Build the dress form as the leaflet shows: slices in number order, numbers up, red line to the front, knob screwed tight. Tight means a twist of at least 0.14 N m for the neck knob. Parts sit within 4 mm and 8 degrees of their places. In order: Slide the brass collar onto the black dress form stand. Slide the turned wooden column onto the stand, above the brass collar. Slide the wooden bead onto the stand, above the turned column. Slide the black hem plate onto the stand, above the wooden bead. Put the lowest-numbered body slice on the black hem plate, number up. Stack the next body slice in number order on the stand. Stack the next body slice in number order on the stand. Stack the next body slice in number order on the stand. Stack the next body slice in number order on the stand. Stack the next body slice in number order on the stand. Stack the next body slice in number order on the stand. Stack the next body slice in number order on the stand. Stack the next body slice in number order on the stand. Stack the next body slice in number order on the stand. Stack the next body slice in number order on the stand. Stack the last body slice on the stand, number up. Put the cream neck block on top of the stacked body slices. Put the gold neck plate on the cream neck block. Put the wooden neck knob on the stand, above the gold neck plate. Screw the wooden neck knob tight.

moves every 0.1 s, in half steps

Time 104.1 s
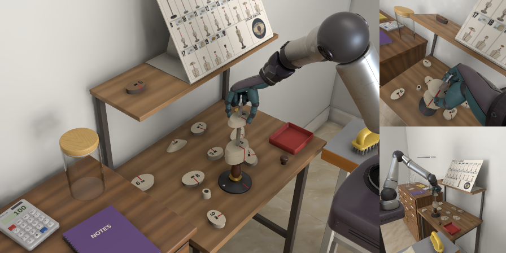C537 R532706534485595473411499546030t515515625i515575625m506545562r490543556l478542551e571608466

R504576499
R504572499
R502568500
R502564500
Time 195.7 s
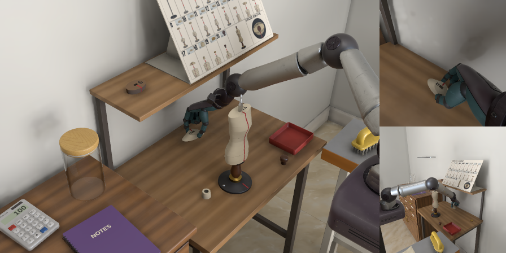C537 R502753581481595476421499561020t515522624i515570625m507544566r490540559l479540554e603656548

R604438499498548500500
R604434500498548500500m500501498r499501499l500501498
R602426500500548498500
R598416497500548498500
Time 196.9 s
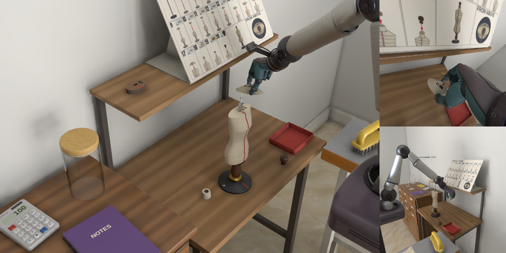C537 R547705578469595499496500600020t516522624i515570625m507545563r490542556l478542551e599599492

R525404472498546498500
R518414471498548498500
R510424469500548498500
R502432468500548498500
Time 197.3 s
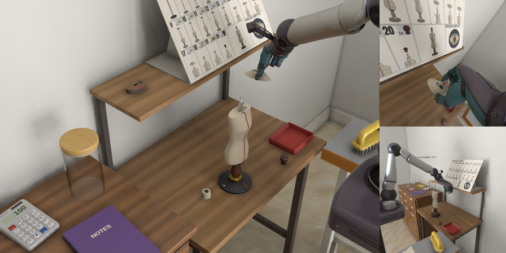C537 R551689574469595507525501597020t516522624i515570625m507545563r490542556l478542551e598596475

R498442465500548498500
R492450464500546498500
R489458461500546498500
R485464461500546498500
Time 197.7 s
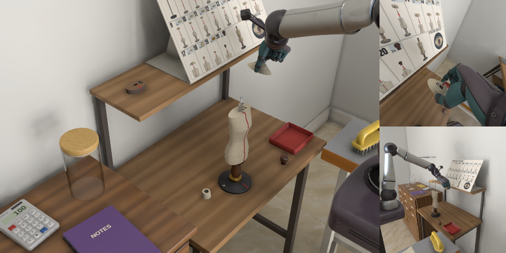C537 R550680568472595516552501585020t516522624i515570625m507545563r490542556l478542551e598595468

R483470458500548498500
R479474458500548498500
R479480458498546498500
R478484455498546498500
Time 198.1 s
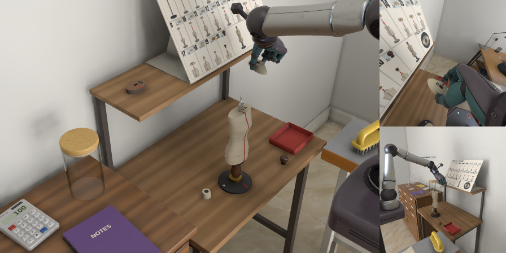C537 R547676561478595523575501566020t516522624i515570625m507545563r490542556l478542551e593597465

R478488455498546498500
R476490455500546498500
R478494455500548498500
R476496455500548500500
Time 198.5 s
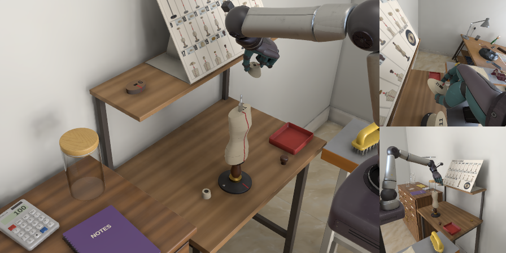C537 R543674554487595529591500542020t516522624i515570625m507545563r490542556l478542551e584601463

R478500455498548500500
R478502455498546500500
R478504455498546500500
R478506455500546500500
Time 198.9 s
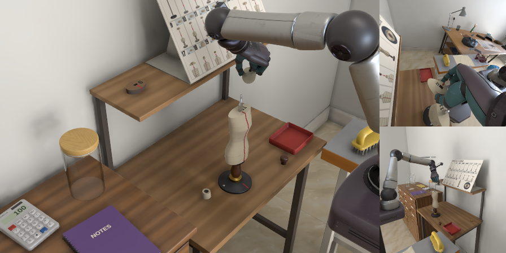C537 R540674547495595531598500518020t516522624i515570625m507545563r490542556l478542551e575606462

R478508455500548500500
R478512455498548500500
R479512460498544502500
R482512464498540502500
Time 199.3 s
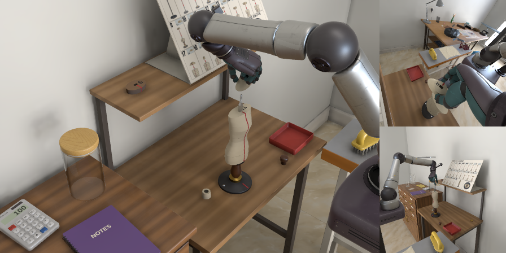C537 R535676539504595531599500489020t516522624i515570625m507545563r490542556l478542551e566612463

R487510469500532500500
R490508476500524500500
R495506483500516500500
hold
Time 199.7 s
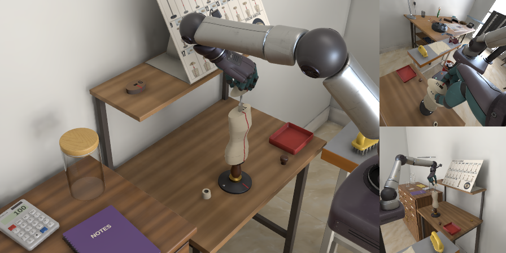C537 R532678533510595530595500469020t516522624i515570625m507545563r490542556l478542551e562616464

hold
hold
R504506501498508502500
R504512499498512502500
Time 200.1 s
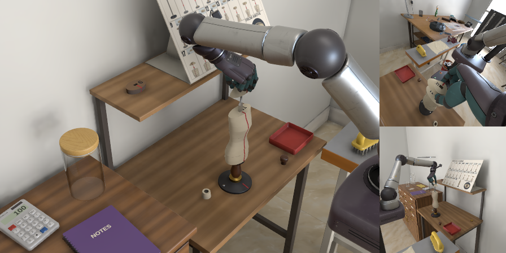C537 R532678533510595529594500467020t516522624i515570625m507545563r490542556l478542551e562616464

R502520500498512502500
R502522500
R502528498
R504530499
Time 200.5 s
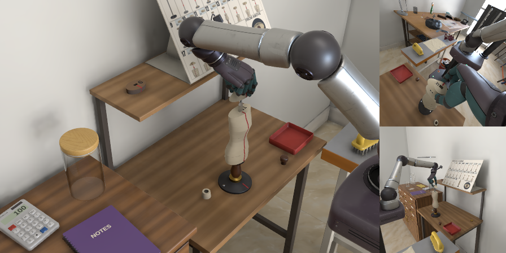C537 R532683533511595528592500462020t516522624i515570625m507545563r490542556l478542551e560618465

R504528499
R504526501
R502538500
R502550500
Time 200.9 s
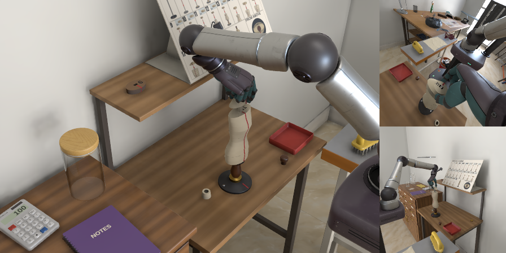C537 R532688533511595528592500462020t516522624i515570625m507545563r490542556l478542551e559619465

R502548500
R504534499
R504516499
hold
